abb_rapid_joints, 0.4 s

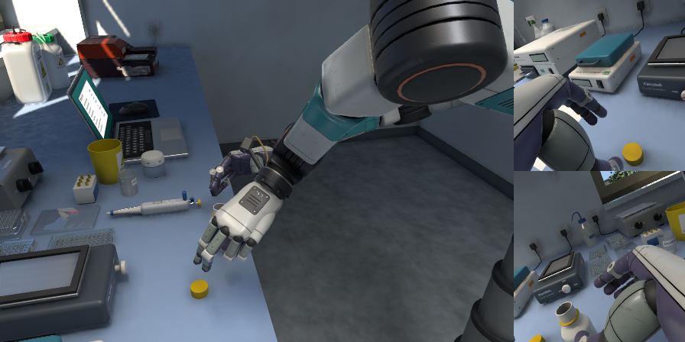R joints 66 1 -82 64 -109 10 -121, 569 303 102, -19 88 -42, 95 27 14, 57, tips 15 11 122, 21 83 123, 4 84 123, -12 84 120, -28 85 105. L joints -49 127 19 115 52 -81 166, 480 464 95, 35 21 -91, 7 -98 -20, 50, tips 15 -15 122, 24 -80 123, 6 -80 123, -8 -31 78, -18 -32 70. Torso joints 448. Camera 159 827 509, 48 -73 -48, -84 -55 -1
T_ROB_R: MoveAbsJ [65.6,0.5,-81.5,64.1,-108.7,10.1,-121.4], vmax, fine, tool0;
T_ROB_R: g_MoveTo 56.9;
T_ROB_R: Set_thumb [14.8,11.4,121.6];
T_ROB_R: Set_index [21.4,83.2,123.3];
T_ROB_R: Set_middle [4.1,83.6,122.6];
T_ROB_R: Set_ring [-12.4,83.9,119.7];
T_ROB_R: Set_little [-28.0,85.4,105.5];
T_ROB_L: MoveAbsJ [-49.1,127.0,18.9,115.1,51.9,-81.3,165.9], vmax, fine, tool0;
T_ROB_L: g_MoveTo 50.2;
T_ROB_L: Set_thumb [15.0,-14.5,122.3];
T_ROB_L: Set_index [24.1,-79.7,123.2];
T_ROB_L: Set_middle [6.4,-79.7,123.1];
T_ROB_L: Set_ring [-8.5,-31.5,78.4];
T_ROB_L: Set_little [-18.5,-32.5,70.4];
Set_torso [448.3];

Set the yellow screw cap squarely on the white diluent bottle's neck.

T_ROB_R: MoveAbsJ [65.7,0.0,-82.2,63.2,-107.7,9.5,-122.1], vmax, fine, tool0;
T_ROB_R: g_MoveTo 57.2;
T_ROB_R: Set_thumb [14.8,11.2,121.5];
T_ROB_R: Set_index [21.2,83.1,122.8];
T_ROB_R: Set_middle [4.1,83.6,122.5];
T_ROB_R: Set_ring [-12.4,84.4,119.7];
T_ROB_R: Set_little [-27.7,86.3,105.2];
T_ROB_L: MoveAbsJ [-49.8,127.4,19.4,113.5,53.5,-80.2,164.1], vmax, fine, tool0;
T_ROB_L: g_MoveTo 50.1;
T_ROB_L: Set_thumb [15.1,-14.6,122.3];
T_ROB_L: Set_index [24.1,-79.4,123.2];
T_ROB_L: Set_middle [6.3,-79.2,123.1];
T_ROB_L: Set_ring [-8.5,-31.3,77.6];
T_ROB_L: Set_little [-18.2,-32.7,70.5];
